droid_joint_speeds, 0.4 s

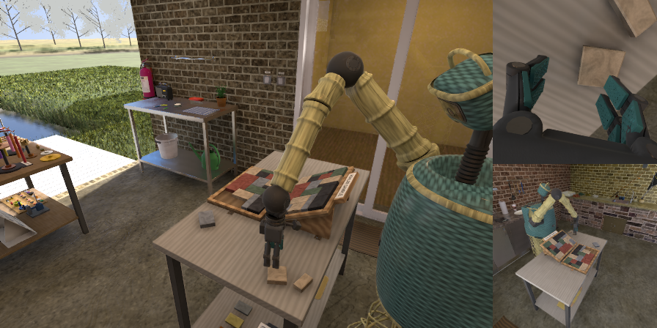R joints 139 -5 49 118 -46 -40 64, 503 164 66, 1 -1 -100, -30 95 -1, 79. Torso joints 566. Base. Camera 192 806 756, 49 -76 -43, -84 -54 -1

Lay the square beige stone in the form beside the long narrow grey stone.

[-0.04, -0.10, 0.11, 0.02, -0.08, 0.02, -0.17, 0.29, -0.002, 0.000, 0.000, 0.000]
